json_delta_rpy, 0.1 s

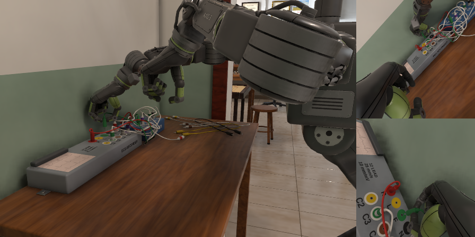R 655 78 94, 12 -10 -99, 85 52 5, 1, tips 18 34 107, 19 55 109, 7 45 62, -10 42 56, -22 42 51. L 377 253 203, 0 0 -100, -97 25 0, 13, tips 17 -27 106, 17 -67 108, 7 -44 74, -10 -41 66, -21 -39 59. Base. Camera 128 896 333, 31 -92 -23, -95 -32 1

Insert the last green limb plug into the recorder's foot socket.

{"right": {"position": {"x": -0.4, "y": -0.1, "z": -0.2}, "grip": 0.00}}
